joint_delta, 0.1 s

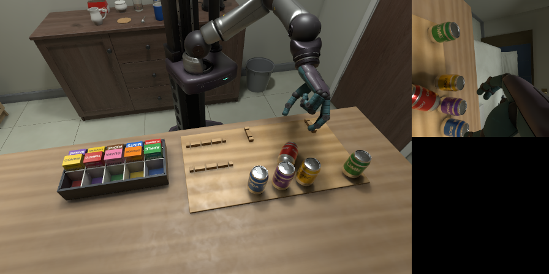R joints -64 60 -95 92 64 42 -56, 633 16 195, 13 -59 -79, 98 21 1, 67, tips 15 6 125, 24 88 126, 6 88 125, -10 41 66, -21 39 60. Torso joints 560. Base. Camera 905 -419 623, -59 31 -74, 49 87 -3

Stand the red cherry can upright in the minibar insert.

R449482580588568322319499t500501500i500500500m500500500r500500500l500500500
